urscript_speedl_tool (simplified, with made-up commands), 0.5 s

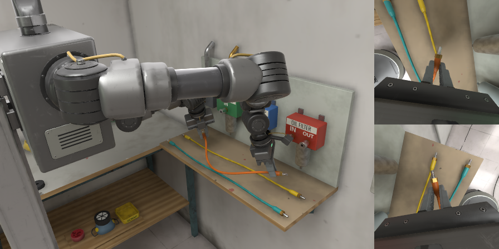R 243 622 862, 31 95 2, -32 12 -94, 14. L 25 623 1153, 15 94 30, 97 -19 11, 14. Camera 720, -3 44 90, 100 7 0

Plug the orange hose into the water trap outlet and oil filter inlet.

right: speedl(in_tool([0.008, -0.018, -0.054, 0.27, -0.11, -0.56]), a=5)
right: rq_move(255)
left: speedl(in_tool([-0.078, 0.067, -0.066, -0.37, -0.18, 0.54]), a=5)
left: rq_move(255)
